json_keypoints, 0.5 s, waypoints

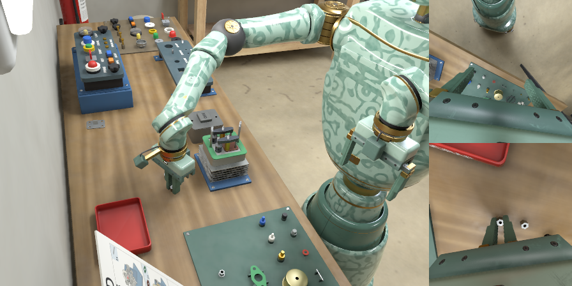R 611 -205 13, -1 -1 -100, 19 -98 1, 13. L 340 138 198, 0 -1 -100, 0 100 -1, 110. Base. Camera 957 372 740, -48 -59 -65, -80 59 6
{"right": {"points": [611.6, -203.9, 133.5, 607.6, -188.9, 13.3, 613.7, -221.4, 13.6]}, "left": {"points": [339.5, 138.6, 318.0, 339.6, 202.6, 197.5, 339.7, 72.6, 198.5]}, "base": [0.0, 0.0, 0.000]}

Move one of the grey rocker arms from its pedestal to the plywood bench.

{"right": {"points": [611.8, -204.2, 139.0, 606.7, -183.8, 18.9, 614.9, -227.1, 19.2]}, "left": {"points": [339.5, 138.5, 318.1, 339.5, 202.6, 197.6, 339.6, 72.6, 198.6]}}
